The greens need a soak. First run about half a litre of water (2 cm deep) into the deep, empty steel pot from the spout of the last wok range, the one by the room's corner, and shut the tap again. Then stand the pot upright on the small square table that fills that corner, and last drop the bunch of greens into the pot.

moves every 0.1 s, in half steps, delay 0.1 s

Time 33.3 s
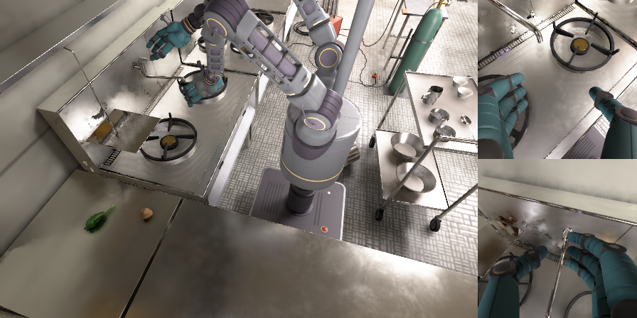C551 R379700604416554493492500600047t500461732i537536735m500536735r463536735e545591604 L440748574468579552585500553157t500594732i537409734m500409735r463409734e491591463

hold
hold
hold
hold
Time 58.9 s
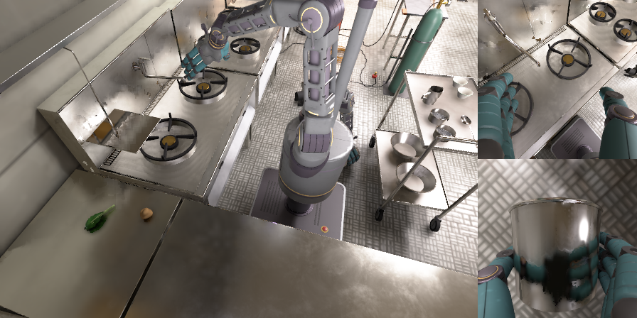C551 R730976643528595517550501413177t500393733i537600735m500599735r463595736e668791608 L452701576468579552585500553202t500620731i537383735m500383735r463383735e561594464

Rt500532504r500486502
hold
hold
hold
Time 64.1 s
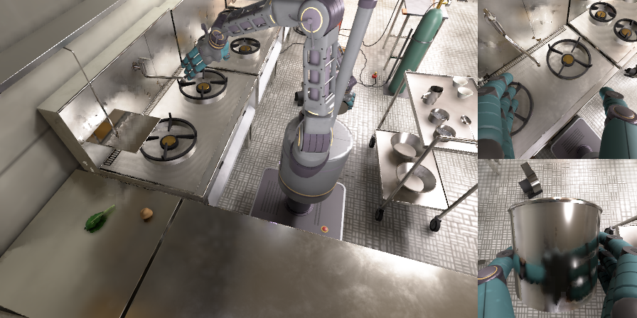C551 R691852683511586550596503472177t500393733i537600735m500598735r463594735e617689660 L452701576468579552585500553202t500620731i537383735m500383735r463383735e561594463

R453390540508474501500
R449392538510474503500
R449394538510472503500
R442398536511472504500i500481503r500488502
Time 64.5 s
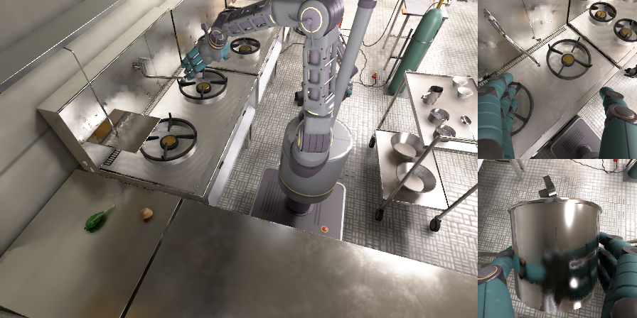C551 R681832691503583555599503489177t500393733i537600735m500598735r463594735e612670655 L452701576468579552585500553202t500620731i537383735m500383735r463383735e561594463

R440400537511470504500
R433402535512470506500
R434404532512470506500
R427406529513468508500
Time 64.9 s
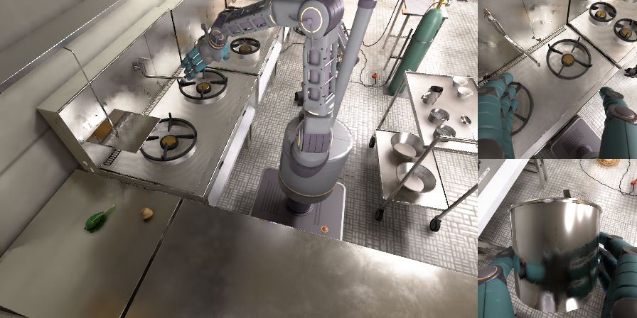C551 R668813699491580560599504509177t500393733i537600735m500598735r463594735e610653647 L452701576468579552585500553202t500620731i537383735m500383735r463383735e561594463

R424410529513466510500
R419414525513466510500
R416416525514466512500
R412420523514466512500
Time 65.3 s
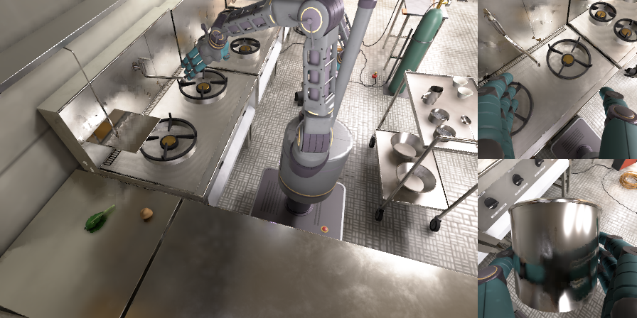C551 R652796704474574562595507531177t500393733i537600735m500598735r463594735e610641639 L452701576468579552585500553202t500620731i537383735m500383735r463383735e561594463

R412422523512464513500
R410424522512464513500
R410424522515464514500
R408424521515466514500
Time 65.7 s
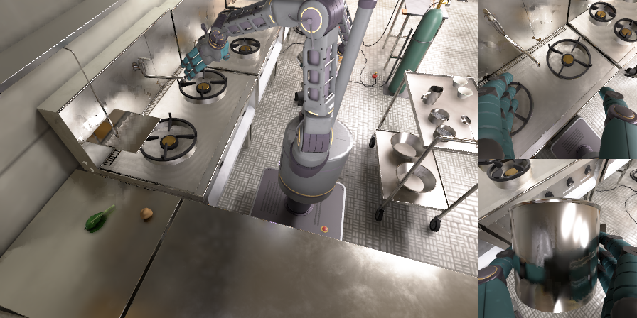C551 R631779710452566558582510556177t500393733i537600735m500598735r463594735e610632632 L452701576468579552585500553202t500620731i537383735m500383735r463383735e561594463

R410424522515466514500
R410422522512464513500
R410424522512464513500
R407424522514464512500
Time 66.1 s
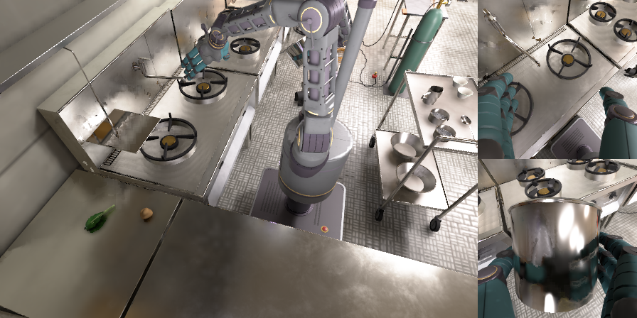C551 R614767714437558551568510573177t500393733i537600735m500598735r463594735e610629630 L452701576468579552585500553202t500620731i537383735m500383735r463383735e561594463

R407426519515466514500
R404428512515468514500e484508509
R402432503512468513500
R397438489511468514500
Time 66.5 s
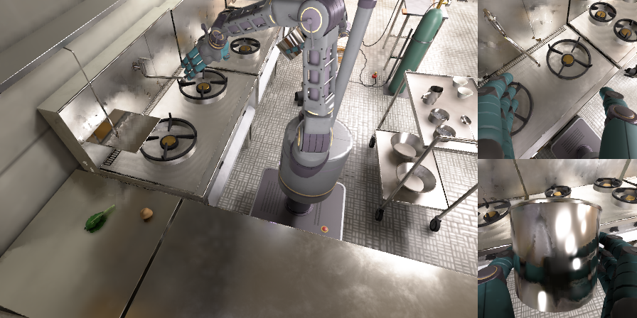C551 R594753717422549538547507588177t500393733i537600735m500598735r463594735e608629629 L452701576468579552585500553202t500620731i537383735m500383735r463383735e561594463

R399444478509470516500
R400454462509474518500
R400458452509476518500
R403468440506478518500
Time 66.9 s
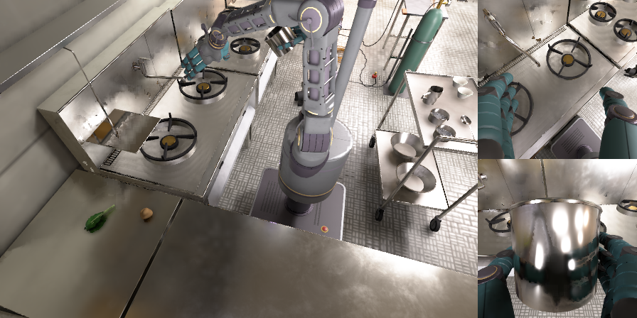C551 R573742713411540523527504596177t500393733i537600735m500598735r463595735e605628629 L452701576468579552585500553202t500620731i537383735m500383735r463383735e561594463

R404474432502480516500
R410484425499482516500
R412488418499484516500
R417494415499486516500
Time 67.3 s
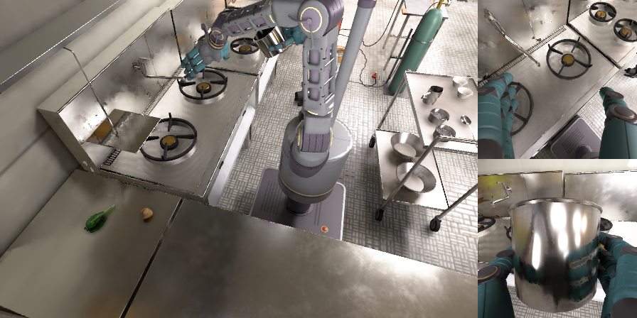C551 R553738700405529511513504599177t500393733i537600735m500598735r463594735e603626627 L452701576468579552585500553202t500620731i537383735m500383735r463383735e561594463

R420496410499486516500
R422498408496486515500e473510507
R422500408496486515500
R419500408497486512500
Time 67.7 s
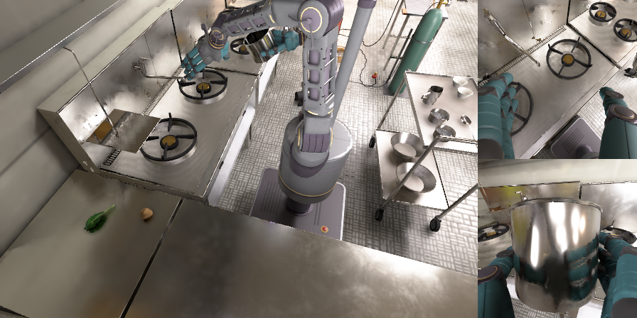C551 R536738683402519503504504600177t500393733i537600735m500598735r463594735e600625626 L452701576468579552585500553202t500620731i537383735m500383735r463383735e561594463

R420500410497486512500
R422498408497486512500
R422500408498486514500
R421500407498486514500
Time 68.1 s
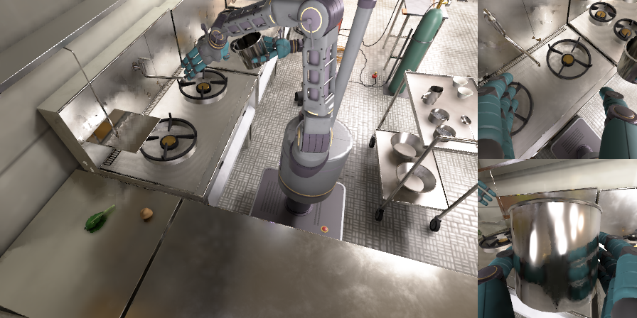C551 R519738665401510495496506600177t500393733i537600735m500598735r463594735e595627627 L452701576468579552585500553202t500620731i537383735m500383735r463383735e561594463

R421500407498486514500
R421500407497486512500
R420500410497486512500
R420500410497486512500e439536515
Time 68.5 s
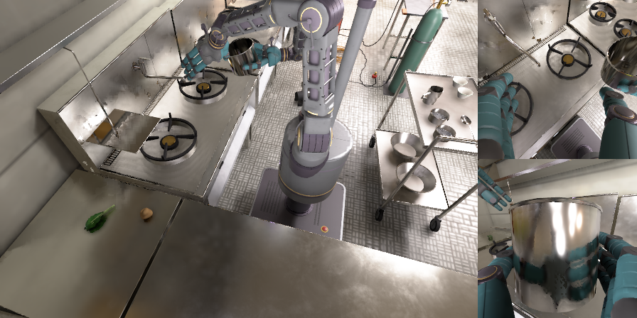C551 R500739645401499486486506599177t500393733i537600735m500598735r463594735e585632630 L452701576468579552585500553202t500620731i537383735m500383735r463383735e561594463

R420500410498486514500t500531504i500480503e436538515
R420500405498486514500
R421500407498486511500
R422500408498486511500
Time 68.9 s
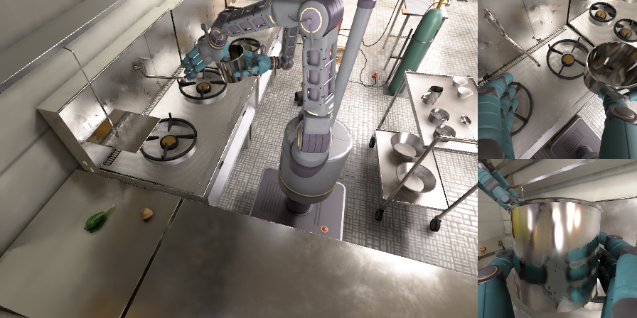C551 R486739629403490478477505597177t500393732i537600735m500598735r463594735e576637632 L452701576468579552585500553202t500620731i537383735m500383735r463383735e561594463

R420500410498488511500
R419500408500488513500
R419500408500488513500
R423500413498488511500
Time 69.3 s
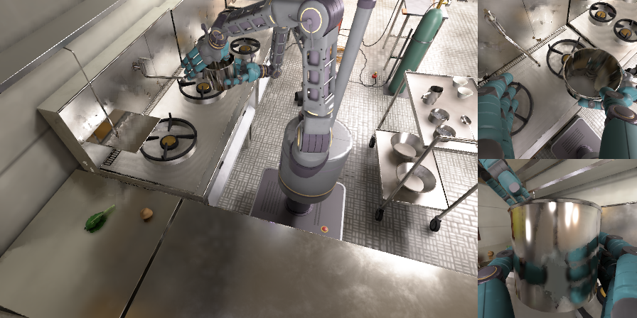C551 R469740611407481470469503595177t500393732i537600735m500598735r463594735e563645633 L452701576468579552585500553202t500620731i537383735m500383735r463383735e561594463

R429500418497490510500
R439498428499490508500e439536488
R449498438500492507500
R460496453501494504500
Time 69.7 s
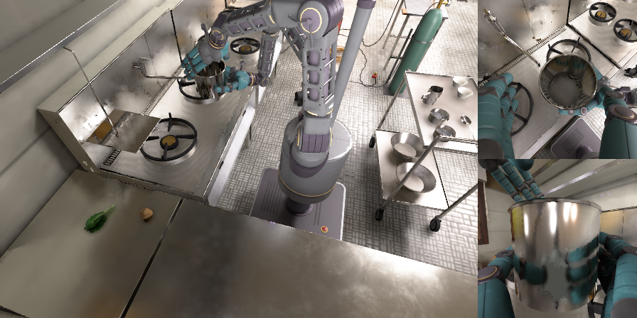C551 R455741595411473463461501592177t500393732i537600735m500598735r463594735e550654632 L452701576468579552585500553202t500620731i537383735m500383735r463383735e561594463

R472498466500496503500
R486496481
hold
hold
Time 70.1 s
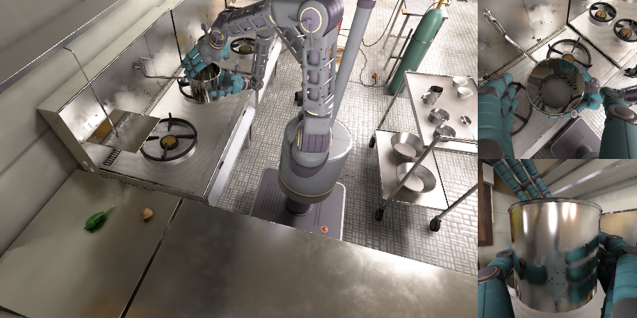C551 R448741587414470460458500591177t500393732i537600735m500598735r463594735e544658631 L452701576468579552585500553202t500620731i537383735m500383735r463383735e561594463

hold
R500494497
hold
R502492496
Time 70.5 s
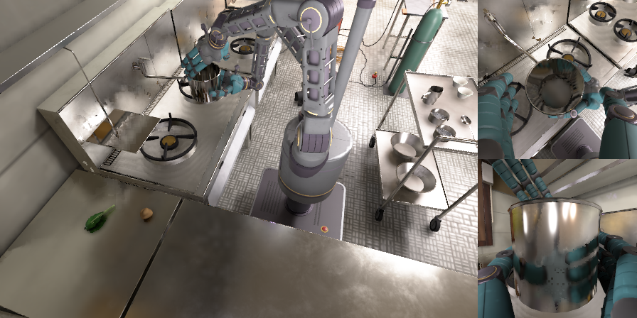C551 R448741587413470460458500591177t500393732i537600735m500598735r463594735e544657631 L452701576468579552585500553202t500620731i537383735m500383735r463383735e561594463

R502492496
hold
hold
L491510494501508502500
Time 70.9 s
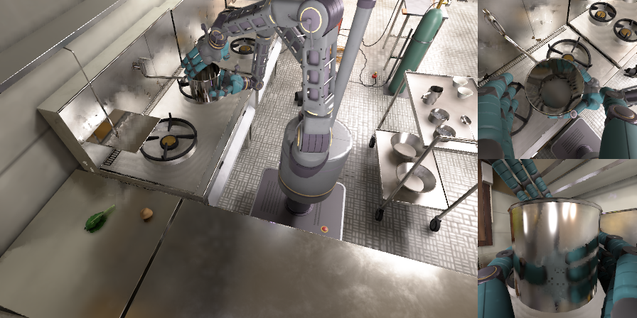C551 R448741587413470460458500591177t500393732i537600735m500598735r463594735e545657630 L452701576468579552585500553202t500620731i537383735m500383735r463383735e561594463

L481524494501514502500
L474540499500512500500
L480546510502508499500
L490548517
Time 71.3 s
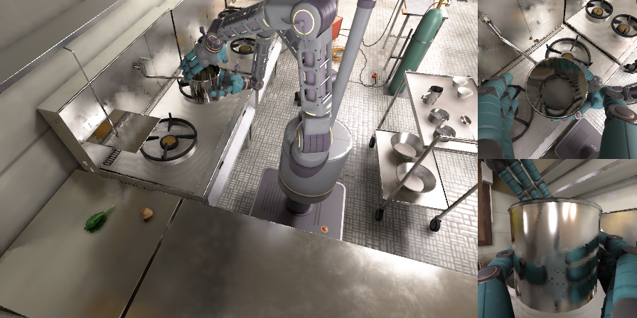C551 R448741587413471460458500591177t500393732i537600735m500598735r463594735e545657630 L449706576471579554588501547202t500620731i537383735m500383735r463383735e555595464

L494542515
L494536512
L493534510
L494530512
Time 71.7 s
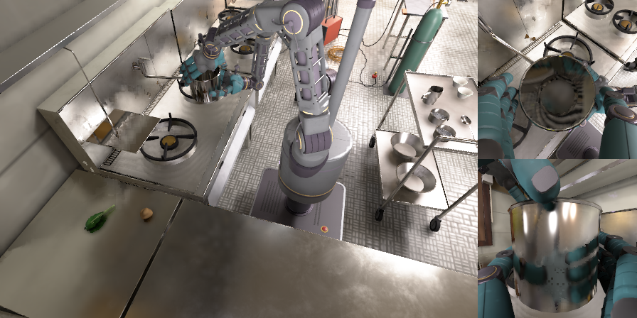C551 R448741587413470460458500591177t500393732i537600735m500598735r463594735e545657630 L446715580472579555589500545202t500620731i537383735m500383735r463383735e548597469

L497526510
L498514504
hold
hold
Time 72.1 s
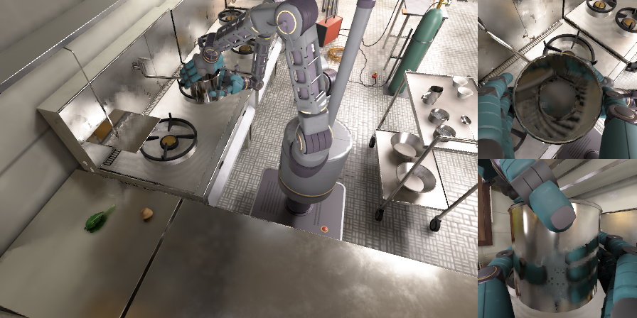C551 R448741587413470460458500591177t500393732i537600735m500598735r463594735e545657630 L445721583472579555589500545202t500620731i537383735m500383735r463383735e545598472

hold
hold
Lt500493501i500506500m500506500r500506500
Lt500488501i500511500m500512500r500511500
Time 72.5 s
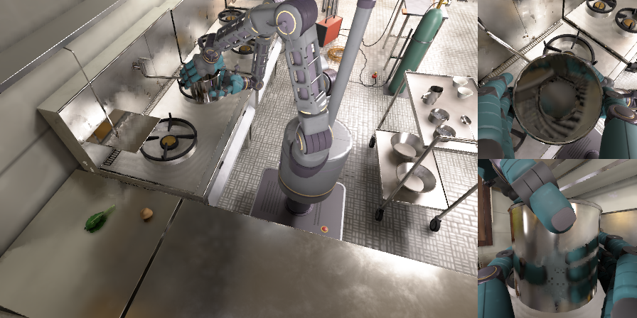C551 R448741587413470460458500591177t500393732i537600735m500598735r463594735e545657630 L445721583472579555589500545202t500620731i537383735m500383735r463383735e545598472

Lt500488500i500512500m500511500r500512500
Lt500491500i500511500m500510500r500511500
Lt500493500i500511500m500510500r500511500
Lt500494500i500511500m500510500r500511500
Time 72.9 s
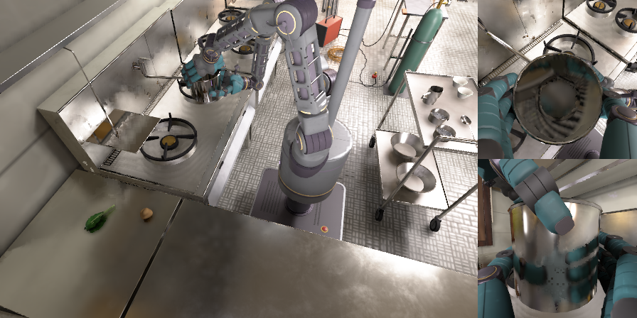C551 R448741587413470460458500591177t500393732i537600735m500598735r463594735e545657630 L445721583472579555589500545182t500607732i537397735m500396735r463397735e545598472

Lt500500501i500500501m500499500r500501500
Lt500488504i500503501m500503501r500505502
Lt500475506i500509503m500509503r500511503
Lt500471505i500514502m500514503r500516503
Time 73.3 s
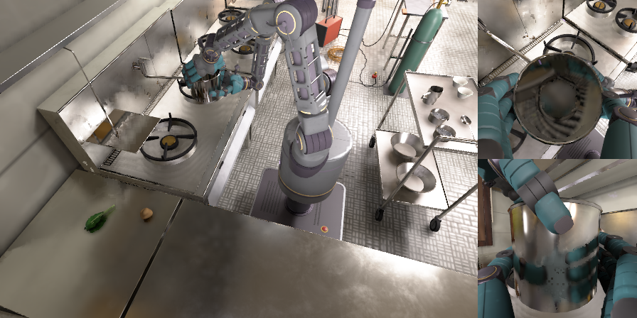C551 R448741587413470460458500591177t500393732i537600735m500598735r463594735e545657630 L445721583472579555589500545178t500606733i537401735m500400735r463400734e545598472

Lt500472504i500518502m500518502r500520502
Lt500472503i500519502m500519502r500521502
Lt500472503
hold
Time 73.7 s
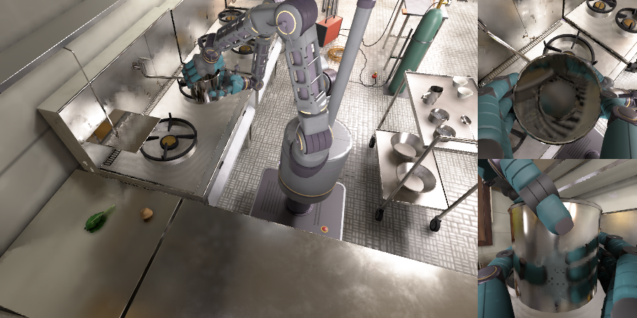C551 R448741587413470460458500591177t500393732i537600735m500598735r463594735e545657630 L445721583472579555589500545174t500603733i537402735m500400735r463401735e545598472

hold
hold
hold
hold
